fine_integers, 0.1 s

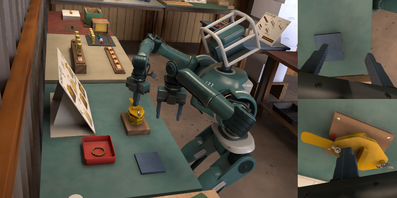R 438 -2 110, -1 -1 -100, -63 78 0, 0. L 350 236 184, -1 1 -100, -97 23 1, 70. Base. Camera 688 1220 787, -22 -86 -46, -98 18 12
43819,-156,10990,10379,-29552,54,0,35005,23632,18387,19486,-24591,-150,7015,0,0,0

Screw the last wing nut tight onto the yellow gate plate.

43999,-36,11790,10720,-29481,-32,26,35029,23658,18364,19480,-24587,-144,7015,12,5,1
